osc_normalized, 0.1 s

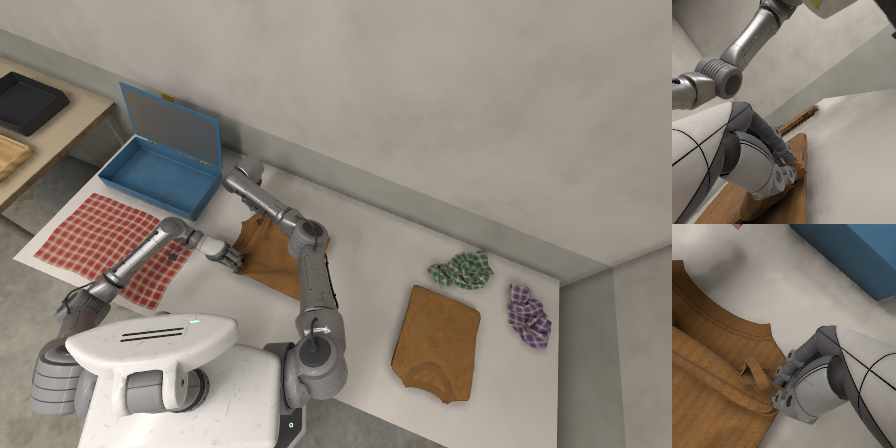R 694 -53 849, -25 -58 -77, 30 71 -64, 0, tips 18 45 133, 26 61 135, 7 62 136, -11 55 131. L 457 34 851, -25 -59 -77, 30 71 -64, 0, tips 18 -45 133, 25 -61 136, 6 -62 135, -12 -56 132. Base. Camera 42 -168 1982, 47 -13 -87, -3 -99 14

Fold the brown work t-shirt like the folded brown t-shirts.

[0.007, 0.014, -0.006, -0.012, 0.000, 0.000, 1.00, -0.003, -0.034, 0.016, 0.001, 0.023, 0.010, 0.001, 0.012, 0.006, 0.000, 0.016, 0.000, 0.005, 0.013, -0.012, -0.017, 0.000, -0.001, 1.00, -0.004, 0.038, 0.015, 0.005, -0.025, 0.008, 0.001, -0.012, 0.009, -0.001, -0.010, 0.002, 0.000, 0.000, 0.000]
